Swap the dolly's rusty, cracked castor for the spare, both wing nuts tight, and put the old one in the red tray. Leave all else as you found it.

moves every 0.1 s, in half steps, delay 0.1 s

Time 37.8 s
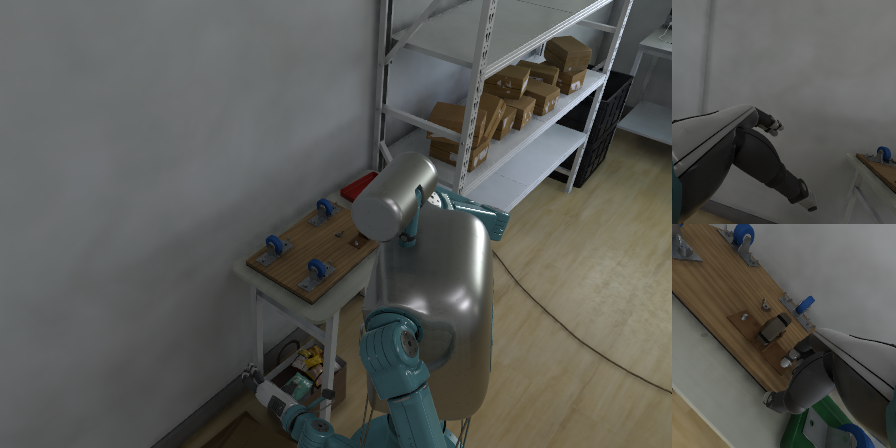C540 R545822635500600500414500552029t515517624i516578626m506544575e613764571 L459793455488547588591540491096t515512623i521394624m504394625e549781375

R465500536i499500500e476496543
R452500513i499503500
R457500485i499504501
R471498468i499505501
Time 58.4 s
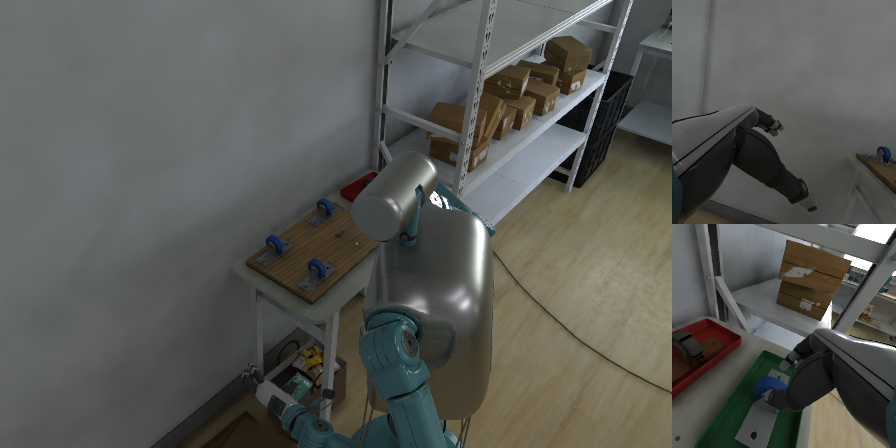C540 R569809668468591527566500575023t515520625i515573625m507544574e604775573 L459793455488547588591540491096t515512623i521394624m504394625e549781375

R500530500t501505499i501496499
R500524500500498500500t501514497i501487498m500500498
R500516500t500503500i500497500m500500501
R500508500t501510498i501491498m499500500
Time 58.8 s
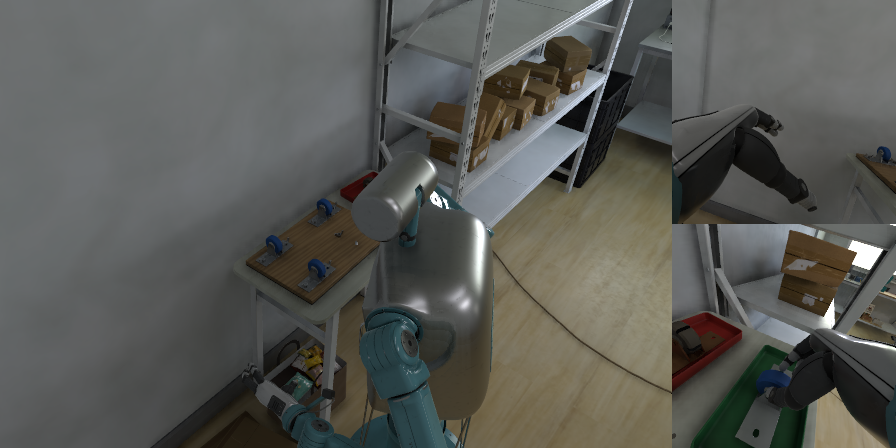C540 R569815668468591527565500576010t516529623i516565624m507544573e603777572 L459793455488547588591540491096t515512623i521394624m504394625e549781375

Rt502518494i503483494m500500497
Rt501518495i502483495m500500497
Rt501519494i502482494m500500497
Rt503530487i504471487m500500497
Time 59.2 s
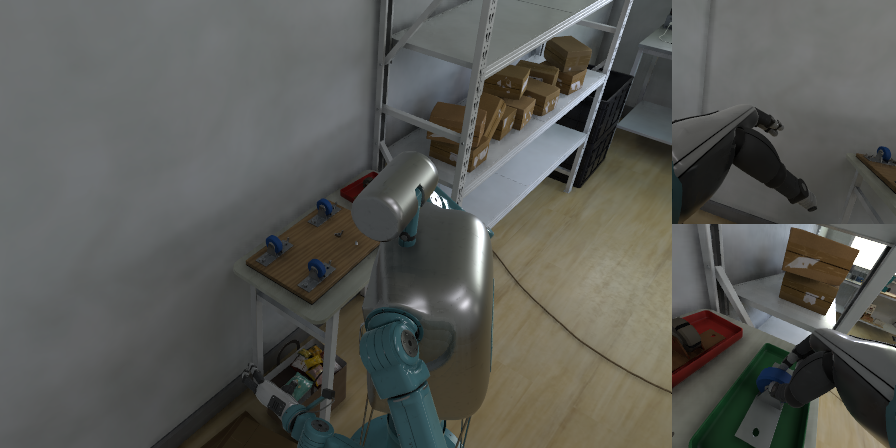C540 R569816668468591527565500576007t516532623i517563624m506544571e603777572 L459793455488547588591540491096t515512623i521394624m504394625e549781375

Rt504534483i506467483m500500497
R500496500t504536482i506465482m500500497
R500490500m500500497
R500480500m500500497
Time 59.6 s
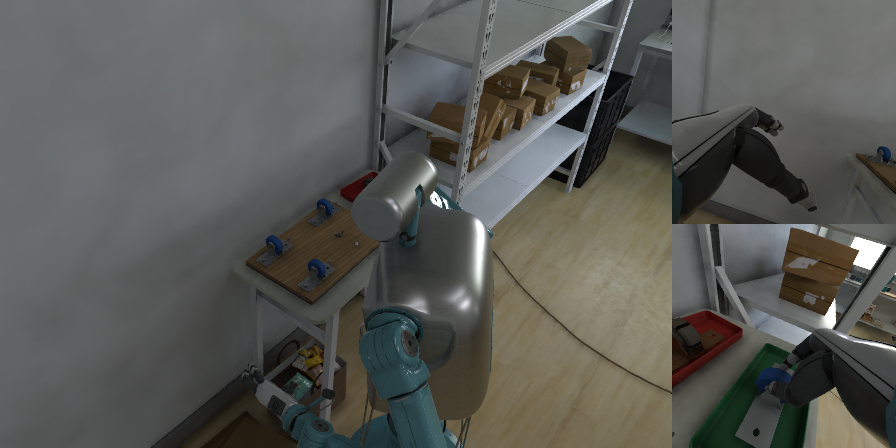C540 R569816668468591527565500576005t515533623i516563624m506544567e603777572 L459793455488547588591540491096t515512623i521394624m504394625e549781375

R500470500t506535482m500500497
R500464500e509484508
R500460500
R500460500m500501499
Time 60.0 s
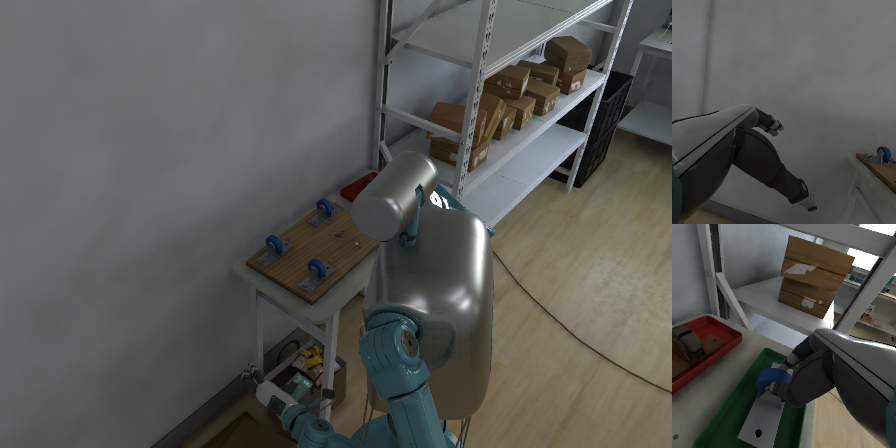C540 R569810668468591527565500576005t515533623i516563624m506544564e605775573 L459793455488547588591540491096t515512623i521394624m504394625e549781375

R500466500
R500482500
R500492500
hold
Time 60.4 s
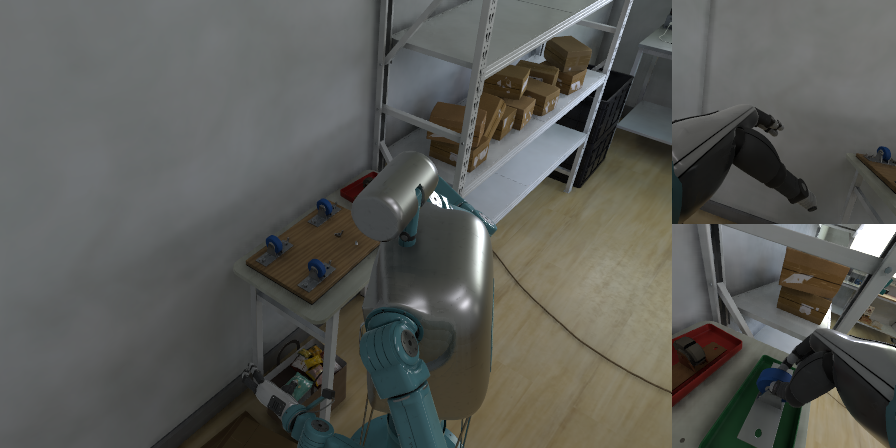C540 R569805668468591527565500576006t515533623i516563624m506545563e605773574 L459793455488547588591540491096t515512623i521394624m504394625e549781375

hold
R492484493
R478470482
R457470465
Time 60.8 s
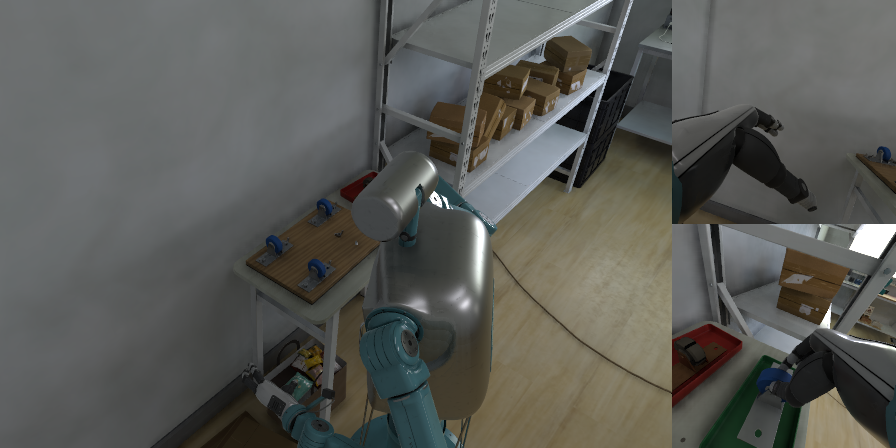C540 R568804668468591527565500576006t515533623i516563624m506545563e605773574 L459793455488547588591540491096t515512623i521394624m504394625e549781375

R438480448500502500500e494506501
R422486436
R414488429
R410488427
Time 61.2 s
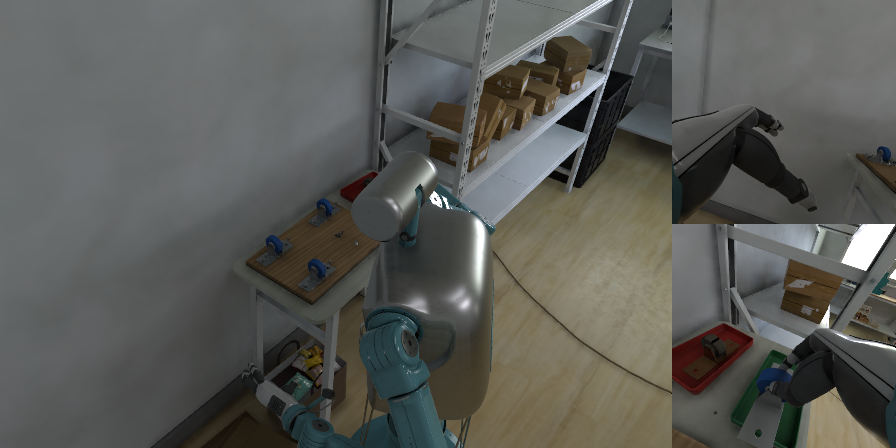C540 R556799658468591528566500575006t515533623i516563624m506545563e604775574 L459793455488547588591540491096t515512623i521394624m504394625e549781375

R411488429499500498500e468512525
R417490435e468508532
R427492440e463508532
R441492453498502501500e466508529
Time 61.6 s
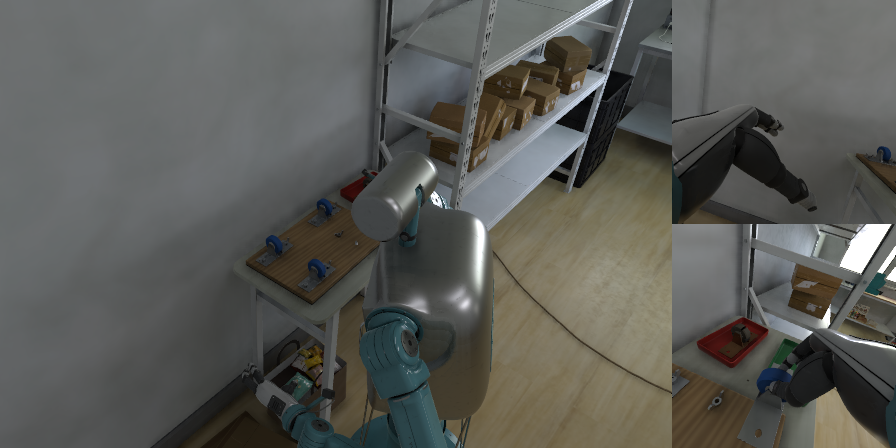C540 R537797642469591528566499575006t515533623i516563624m506545563e596778579 L459793455488547588591540491096t515512623i521394624m504394625e549781375

R454492464
R470496476
R482498485
R492498493
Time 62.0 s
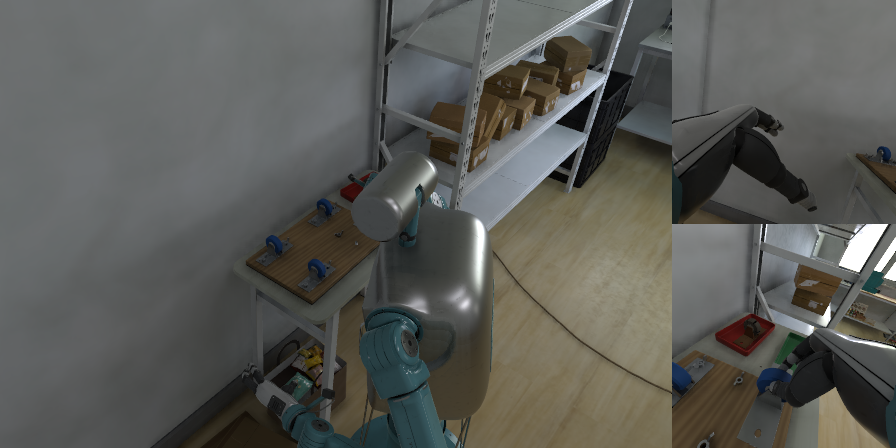C540 R529796636469591528567500574006t515533623i516563624m506545563e592779583 L459793455488547588591540491096t515512623i521394624m504394625e549781375

hold
hold
hold
hold
R497504495t507535482
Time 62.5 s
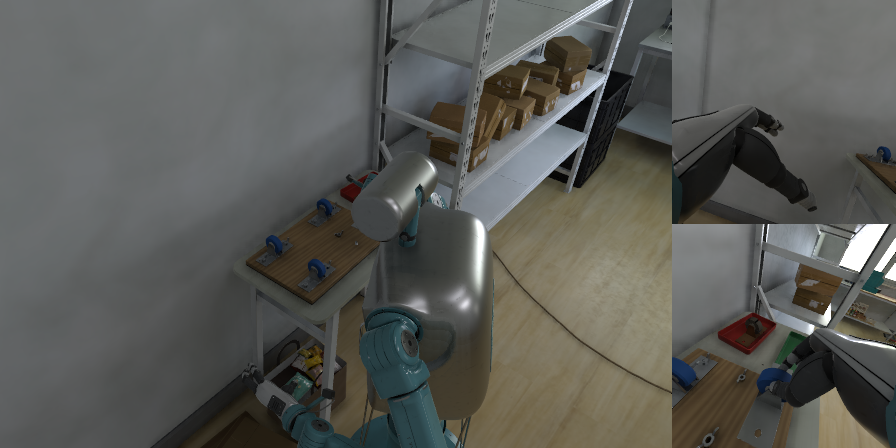C540 R528796635469591528567500574006t515533623i516563624m506545563e591779583 L459793455488547588591540491096t515512623i521394624m504394625e549781375

R495510487
R492516482
R491518480
R491514484
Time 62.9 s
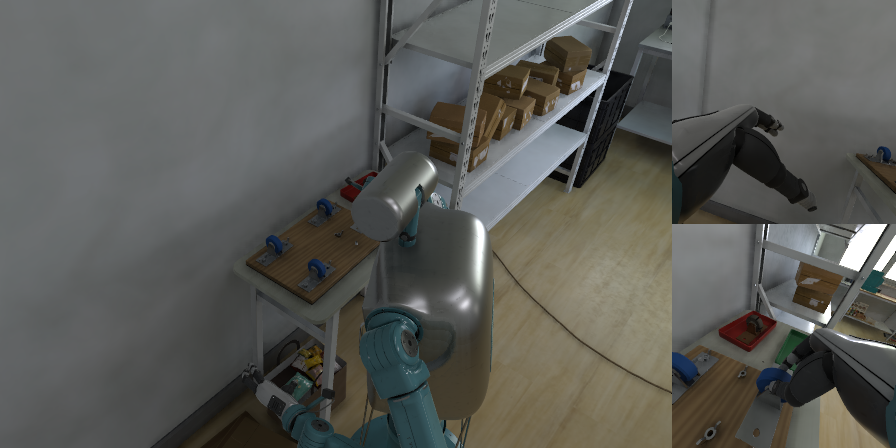C540 R527798633469591528567500574006t516533623i516563624m506545563e590780582 L459793455488547588591540491096t515512623i521394624m504394625e549781375

R493512488500498500500
R496522493
R499534498e509502488
R500534500e508502491
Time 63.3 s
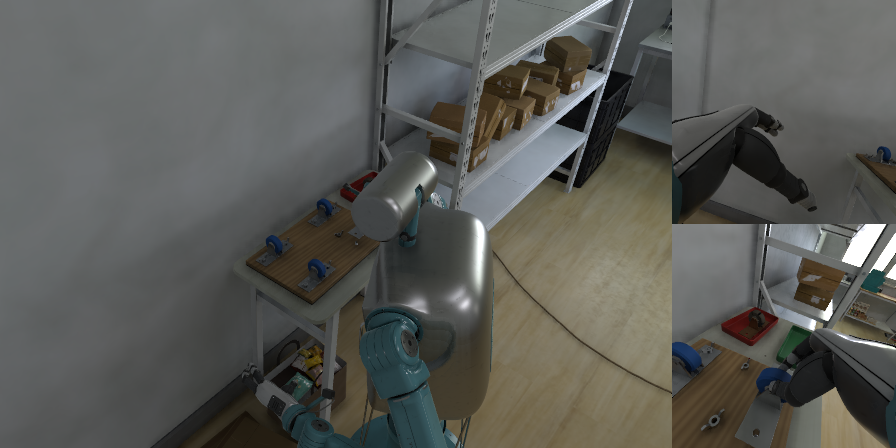C540 R525801630469591528566500575006t516533623i516563624m506545563e590782581 L459793455488547588591540491096t515512623i521394624m504394625e549781375

R502526499e507502492
R502518499
R500512500
R500510500
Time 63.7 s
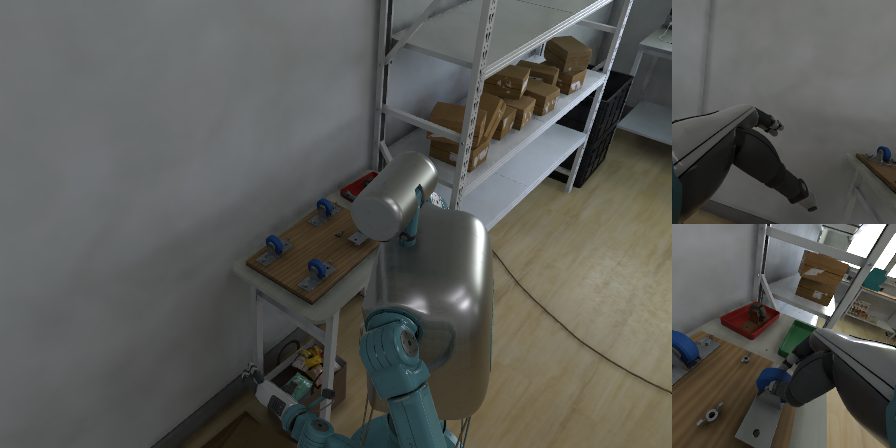C540 R525808630469591528566500575006t516533623i516563624m506545563e592782579 L459793455488547588591540491096t515512623i521394624m504394625e549781375

R500512500
R499514498
R501516497
R500518496t505533484i507463481
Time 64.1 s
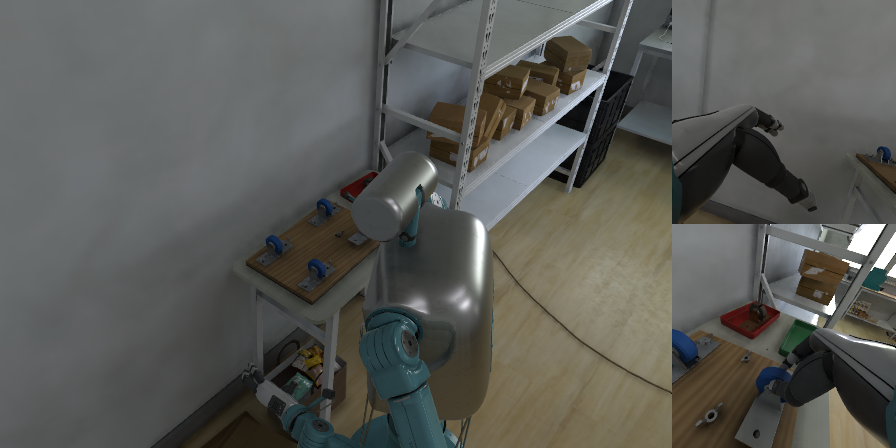C540 R525809631468590529566500575005t517534623i516564625m506545563e592782578 L459793455488547588591540491096t515512623i521394624m504394625e549781375

R500520496t503525489i504471487
R497518495t500509498i501489497
Rt499499500i500499500
Rt499497500i499500499
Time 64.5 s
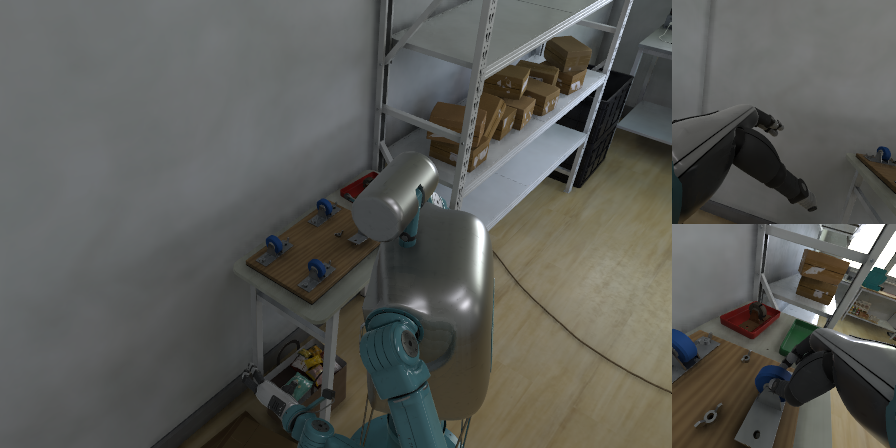C540 R525810631468590529566499575005t518535622i517566625m506545563e592783577 L459793455488547588591540491096t515512623i521394624m504394625e549781375

Rt499496500i500499499
Rt499496500i500500499
Rt499491501i500503500m500500502
Rt498486502i499507501m500499506
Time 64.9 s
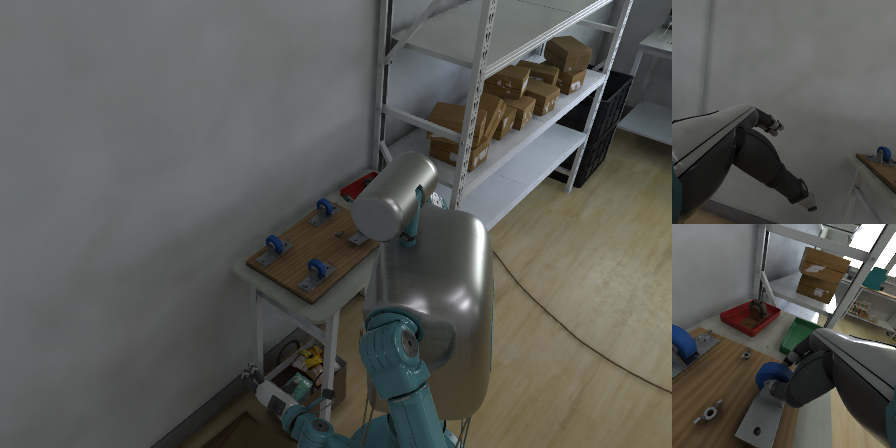C540 R525811630468591528566500575010t517532622i516569625m506545563e592783577 L459793455488547588591540491096t515512623i521394624m504394625e549781375

Rt498489502i499508501
R500502500t499495501i499506500m500500506
Ri500501500m500500506
Ri500497500
